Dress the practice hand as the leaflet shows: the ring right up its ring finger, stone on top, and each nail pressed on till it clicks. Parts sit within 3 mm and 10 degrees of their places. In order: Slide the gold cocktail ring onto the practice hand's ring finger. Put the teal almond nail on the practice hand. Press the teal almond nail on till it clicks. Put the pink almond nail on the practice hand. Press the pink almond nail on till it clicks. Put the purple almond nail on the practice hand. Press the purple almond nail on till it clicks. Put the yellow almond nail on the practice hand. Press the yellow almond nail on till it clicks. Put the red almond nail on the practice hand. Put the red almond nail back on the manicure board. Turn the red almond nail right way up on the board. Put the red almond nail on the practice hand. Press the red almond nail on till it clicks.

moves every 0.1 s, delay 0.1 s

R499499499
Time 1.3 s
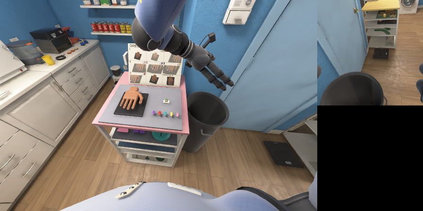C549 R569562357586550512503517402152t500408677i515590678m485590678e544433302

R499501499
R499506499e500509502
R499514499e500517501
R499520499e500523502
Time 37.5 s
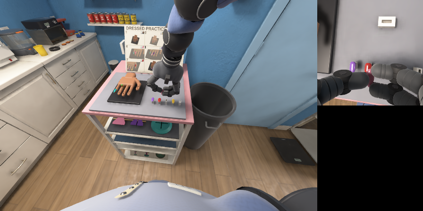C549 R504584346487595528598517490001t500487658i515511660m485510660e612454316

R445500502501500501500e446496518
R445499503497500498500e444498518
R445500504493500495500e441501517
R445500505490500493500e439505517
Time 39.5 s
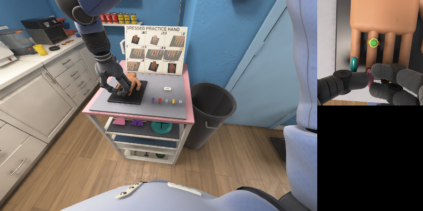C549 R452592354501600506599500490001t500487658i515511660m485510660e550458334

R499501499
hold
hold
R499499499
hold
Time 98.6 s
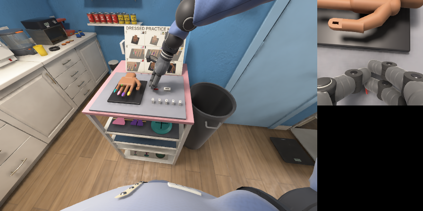C549 R495597376463593504510500599000t500490676i515505677m485501676e619474331

R500497503t500502499m500502501
R501489501m500500501
R501482499
R502480497m500501500
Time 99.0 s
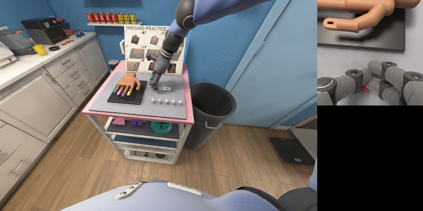C549 R495595378462593504510500600000t500491676i515505677m485504677e620474330

R502483496
R501490497m500500499
hold
hold
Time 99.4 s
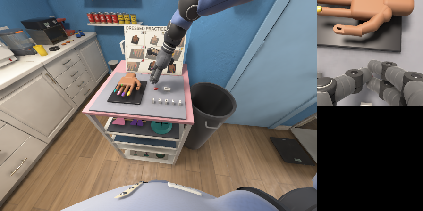C549 R496589377462593504510500599000t500491676i515505677m485505677e622471327

hold
hold
Rt500497500i500504500m500505501
Rt500490501i500512501m500513502
Rt500485501i500517501m500513501
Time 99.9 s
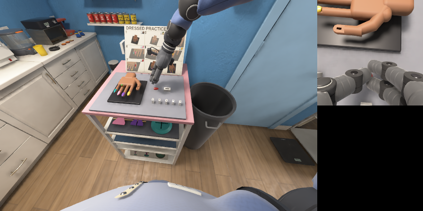C549 R496589377462593504510500599000t500490676i515506677m485505677e622471327

Ri500515501m500515501
Ri500509500m500510500
Rt500497500
hold
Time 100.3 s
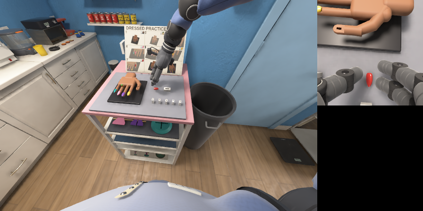C549 R496589377462593504510500599023t500476677i515522678m485521678e622471327

hold
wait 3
R498502497t500506500i500495500m500495500
R497505496
R496507496t500506500i500495500m500495500e497502503
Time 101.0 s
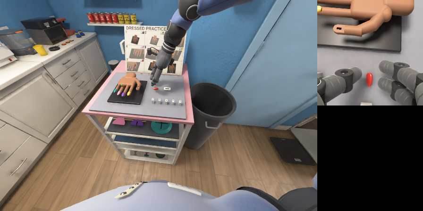C549 R496589377462593504510500599024t500476677i515523678m485523678e622472327

R496507497t500506500i500495500m500495500
R497506497t500506500i500495500m500495500
R499505498t500506500i500495500m500495500
R499505498t500506500i500495500m500494500
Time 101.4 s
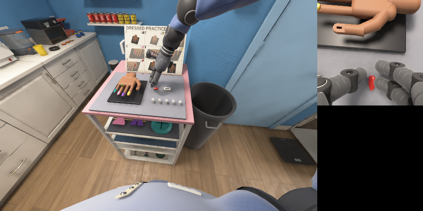C549 R495593376462593504510500599010t500484677i515516678m485517678e620472329

R499505498t500506500i500495500m500494500
R499504499i500495500m500494500
R499503499i500495500m500495500
R499502499t500503499i500498499m500497499
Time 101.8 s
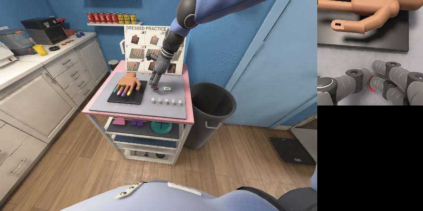C549 R495595376462593504510500599000t500491677i515511678m485510678e620473330

Rt500505498i500497499m500497499
Rt500503498
Rt500503498m500498499
Rt500501500i500499500m500499500
Rm500499499
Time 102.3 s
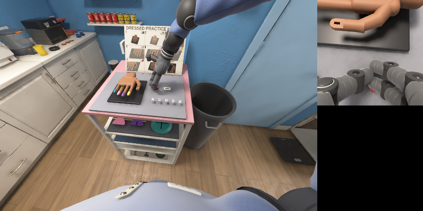C549 R495596376462593504510500599000t500493676i515508678m485507678e620474330

R499500499
R499501499t500501499
R499501500m500499500
hold
R499500501t500502499i500499499
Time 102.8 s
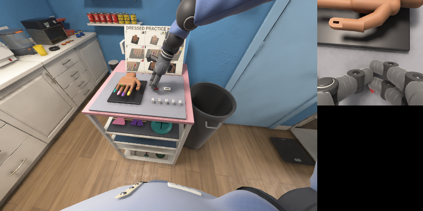C549 R495597376462593504510500599000t500493676i515508678m485507678e620474330

R499500501
R499499501
R499499501
R499500502i500499500
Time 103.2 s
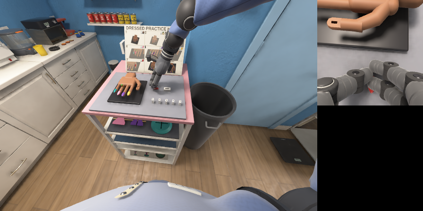C549 R495597377462593504510500599000t500493676i515507677m485506677e620474331

R499500501
hold
hold
hold
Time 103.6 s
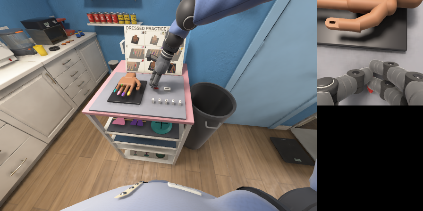C549 R495597377462593504510500600000t500493676i515507678m485506677e620474331

hold
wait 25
R499499499
R499498499
R499495499
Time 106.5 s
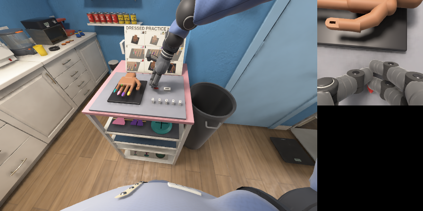C549 R495596377463593504510500600000t500493676i515507678m485506677e620474331

R500492499
R501485499
R502481499500501499500
R502482499
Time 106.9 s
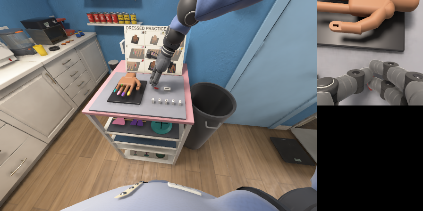C549 R496592377462593504510500599000t500493676i515507678m485507678e621473329

R501487499
R500493500
hold
hold
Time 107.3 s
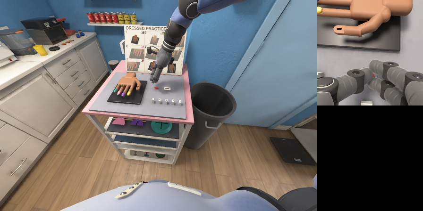C549 R496588377463593504511500599000t500493676i515507678m485507678e621471327

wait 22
Rt500493503i500507503m500507503
Rt500469509i500520506m500521506
Rt500446509i500556507m500550507
Rt500427498i500565501m500574498
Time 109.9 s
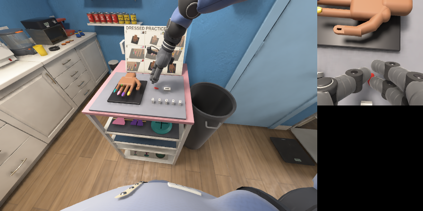C549 R496588377463593504511500599007t500484680i515514681m485514681e621471327

Rt500452496m500560495
Rt500470493i500528495
Rt500486495i500520494m500515495
Rt500490496
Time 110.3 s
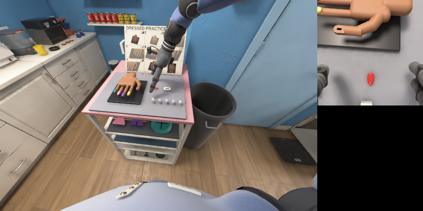C549 R496588377463593504511500599141t500417681i515577682m485584680e621471327

Rt500497498i500505497m500501499
Rt500509499i500491499m500490500
R499499499500500499500t500511500i500489500m500488500
R500500499t500511499i500490499m500490499
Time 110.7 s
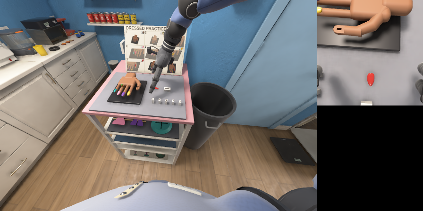C549 R496588377463593504511500599151t500412677i515585679m485586679e621471327

R500501499500499498500t500508499i500490499m500490499e495497500
R500501499500499498500t500507499i500489499m500489499
R499500499500500497500t500506500i500488500m500488500
R500501499499500497500t500506500i500487500m500488500
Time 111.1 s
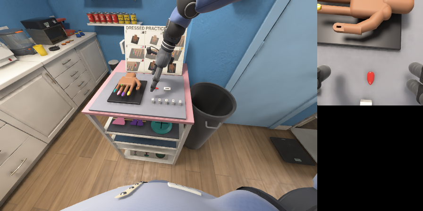C549 R497588377465594504510500599123t500425677i515571678m485571678e619469326

R500501499499500497500t500507500i500487500m500487500
R500501499500500497500t500508500i500487500m500488500
R499500499t500509500i500487500m500488500
R499501499500500498500t500509500i500488495m500488496
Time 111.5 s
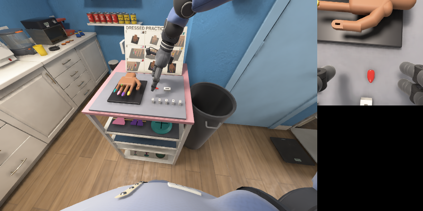C549 R497589377469595503510500599100t500433677i515555678m485556678e616467327

R500501499500500497500t500509500i500488490m500488492
R500501499500500497500t500510500i500487483m500487485
R500501499500500497500t500510500i500489487m500488486
R500501499500499497500t500511495i500489492m500489490
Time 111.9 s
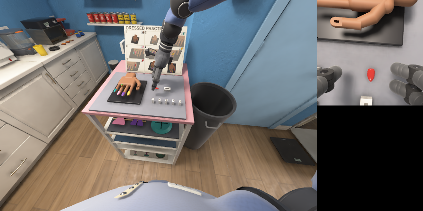C549 R498590377472596503510500599072t500444677i515538668m485540670e613466328

R500500499500499497500t500512489i500490498m500490496
R499500500500500497500t500512485i500488500m500490499
R500501500500500497500t500513487i500495500m500490500
R500501499500500497500t500510492i500495500m500495500
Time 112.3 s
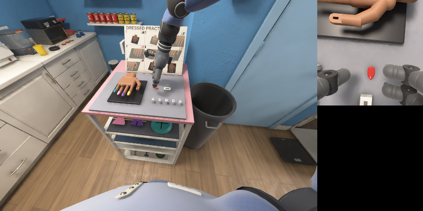C549 R498591377476597502509500600044t500460667i515525660m485527660e610464328

R500501499500500498500t500508497i500497500m500496500
R500501499500500498500t500505499
R500501499500500497500t500505500m500498500
R499501499500500497500t500507500
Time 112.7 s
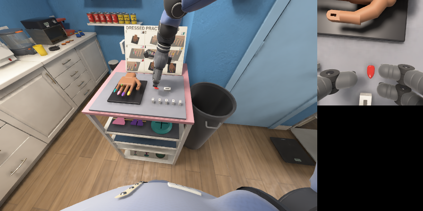C549 R499592377479598502509500600028t500470659i515521660m485521660e607464328

R499501499499500497500
R501501499499500497500t500501500
R500501499500500497500t500501499i500498499m500498499
R499500499500500497500i500499500m500499500
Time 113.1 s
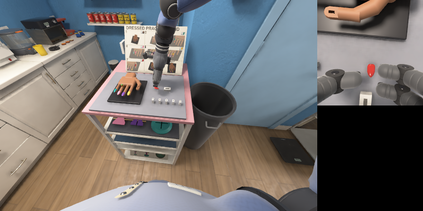C549 R500593377484599501509501600020t500477659i515520660m485520660e603462329

R499500499500500497500t500502499i500498499m500498499
R500501499t500502500i500501500m500501500
R500501499500499498500
R501501499500499497500t500501501
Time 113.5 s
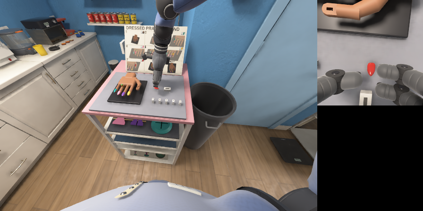C549 R500593377487599501509500600018t500478658i515518660m485518659e600461329

R500501499500500497500
R499501499500500497500
R500501499500500497500
R500501499500500497500
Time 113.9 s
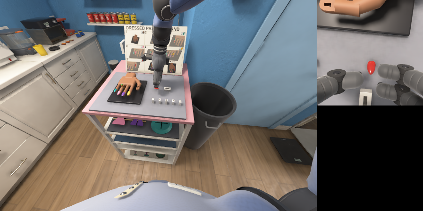C549 R500594377491600501509500600018t500479659i515520660m485519660e596460330

R500501499500500497500
R500501499500500497500
R500501499
R500500499500499498500
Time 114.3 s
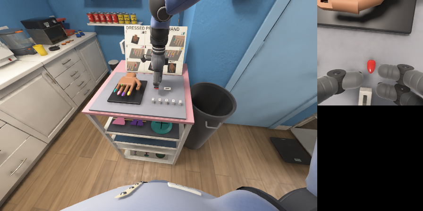C549 R501595377495600500509500600018t500479659i515520660m485520660e593459330

R500500499500499498500
R499500499500500498500
R499500499500500498500
R499500499500500498500
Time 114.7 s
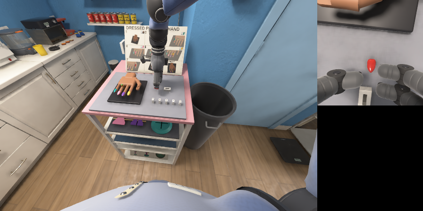C549 R501596377498600500508500600018t500479659i515520660m485520660e590459330

hold
hold
R498504500
R496510501500501499500e492505507
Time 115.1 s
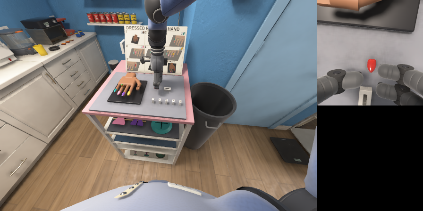C549 R501596377499600500508500600018t500479659i515520660m485520660e589458331

R494513502e490507509
R494512501500501500500e493508510
R496510500
R498508499
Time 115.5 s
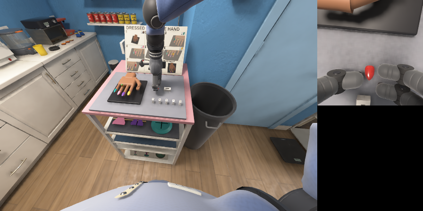C549 R500602378500600500509500600018t500479659i515520660m485520660e586461334

R499506499
R499504499
R499502499
hold
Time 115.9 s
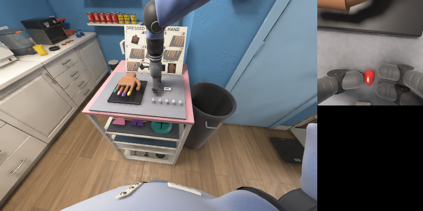C549 R499605378500600500510500600018t500479659i515520660m485520660e585463335

hold
R500499498
hold
R499499498
hold
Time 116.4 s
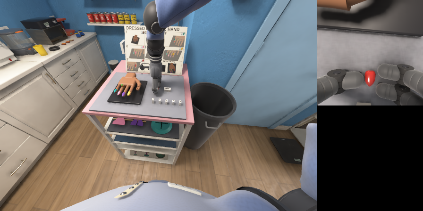C549 R500605378500600500510500600018t500479659i515520660m485520660e585463335

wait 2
Rt500505500i500495500m500496500
hold
Rt500505500i500495500m500496500
Rt500504500i500495500m500496500
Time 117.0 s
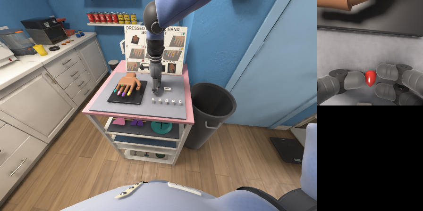C549 R499605378500600500509500600012t500482659i515517660m485517660e585463335

Ri500495500m500496500
Rt500499500i500499500m500500501
Rt500501498i500499499m500500499
Ri500499498m500499498
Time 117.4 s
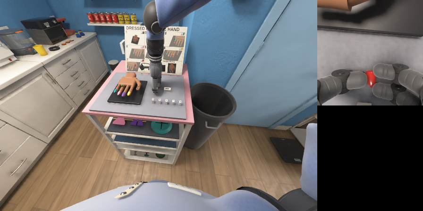C549 R499605378500600500510500600007t500484659i515514661m485514660e585463335

Rt500502498m500499499
Rt500503499i500497499m500498500
hold
hold
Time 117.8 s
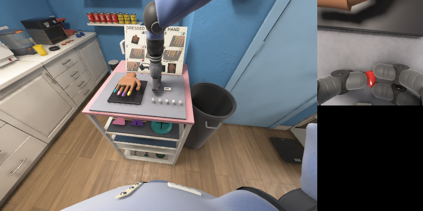C549 R499605378500600500510500600007t500484658i515514660m485515659e585463335

R499495499m500498499
R499491499
R500486499500502500500m500498499
R502482499500503500500
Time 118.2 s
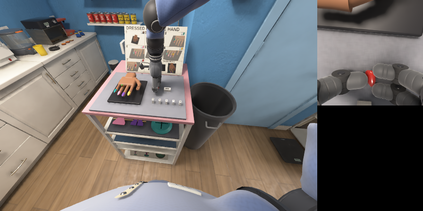C549 R499604378500600500510500600006t500485658i515513660m485514659e586462335

R510486498500503499500
R518492495500504499500
R522497494500504500500
R524498494500504500500
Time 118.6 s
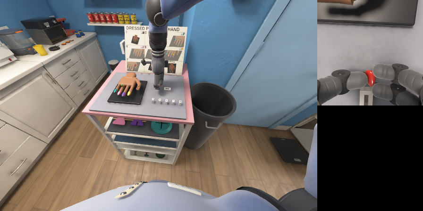C549 R504598377500600500515500599006t500485659i515513660m485514659e590459331

R523499495500504500500
R520499495500503499500e516500493
R515502496500502499500e510500495
R509503498
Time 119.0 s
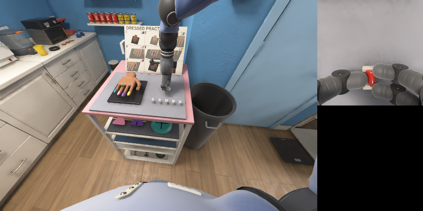C549 R514598375500600500520500598006t500485659i515513660m485514659e599459328

R504502499
hold
hold
hold
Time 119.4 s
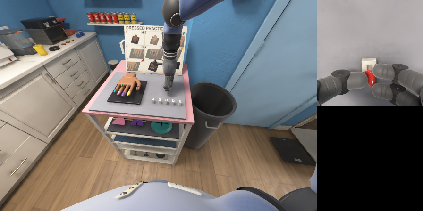C549 R517599375500600500521500598006t500485659i515513660m485514659e601459327

R498500498494504501500
R498502498489507501500
R499503499490505501500
R498503499494503500500
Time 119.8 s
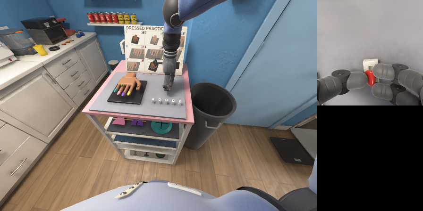C549 R516600374499600492526508596006t500485659i515513660m485514659e601462330

R499501498497502500500
R499501498
hold
hold
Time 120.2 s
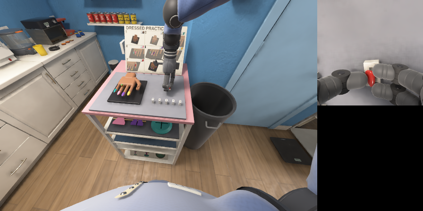C549 R516601374498599486529514595006t500485659i515512659m485514659e601464331

R499499500
R499499501
hold
hold
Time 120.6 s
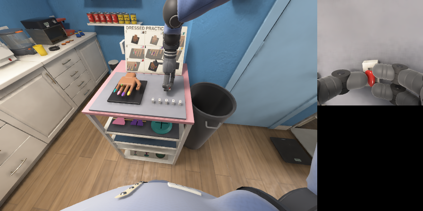C549 R516601374498599486529514595005t500485659i515512659m485513659e601464332

hold
Rt500502499i500499500m500499500
Rt500500499i500499500m500499500
Rt500498500i500502500m500502500
Rt500497500i500503500m500503500
Rt500496500i500505500m500505500
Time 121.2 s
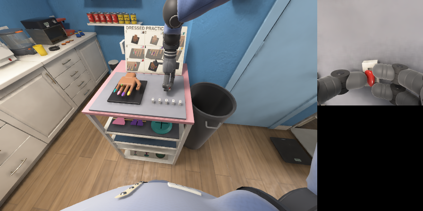C549 R516601374498599486529514595006t500484659i515512659m485513659e601464332

Rt500496500i500505500m500505500
Ri500503500m500505500
Rm500503500
Ri500501500m500501500
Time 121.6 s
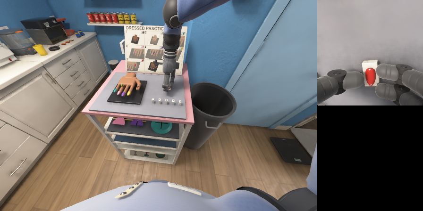C549 R516601374498599486529514595016t500479659i515518659m485519659e601464332

hold
Ri500501500m500499500
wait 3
R499498499
R499496499501499500500
R499495499503497500500m500500501
R499496499506493500500i500501501
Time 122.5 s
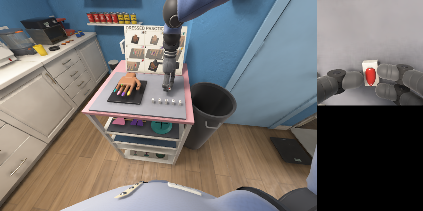C549 R516601374498599486528514595017t500479659i515519659m485519659e601464331

R499496498508490500500
R499496498509489499500
R499497499507492499500
hold
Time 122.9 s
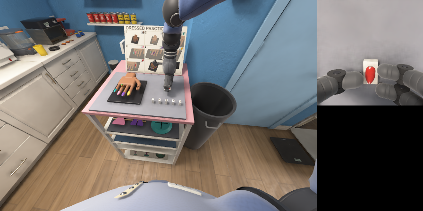C549 R516600374500600497515503599018t500479659i515519660m485519660e601460328

R499499499501499500500
hold
hold
R499500499500503500500t500501500i500499500m500499500
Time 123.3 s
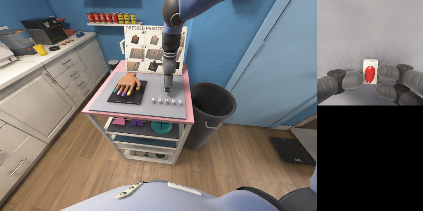C549 R516599374500600500512500599018t500479659i515519660m485519660e601459327

R499502499501505500500t500503499i500497499m500498499
R499503499501504500500t500501500i500499500m500499500
R499502499500502500500t500503499i500498499m500498499
R499502499500501500500t500500499i500499500m500499500
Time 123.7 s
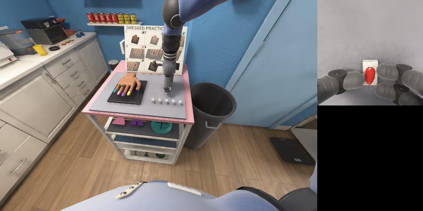C549 R516601374500600500517500599014t500481658i515518660m485518660e601460328

R499502499t500502499i500498499m500498499
Rt500499501i500500501m500501501
Rt500501500i500499500m500499500
Rt500500501i500501501m500500501
